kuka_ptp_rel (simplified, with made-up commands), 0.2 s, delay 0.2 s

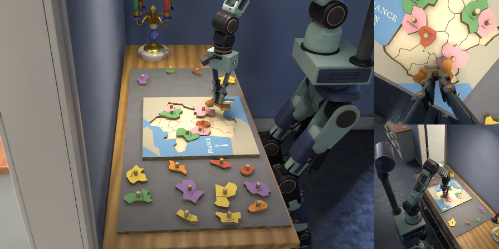R joints -12 33 14 112 -13 36 -14, 448 175 899, 0 0 -100, 74 -67 0, 10. Torso joints 385. Base. Camera 692 1477 1650, -8 -83 -55, -100 8 3

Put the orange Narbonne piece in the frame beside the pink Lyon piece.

PTP_REL {A1 -1.10, A2 1.44, A3 -0.34, A4 0.03, A5 -1.07, A6 -1.33, A7 0.29}
GRIP(0.0)
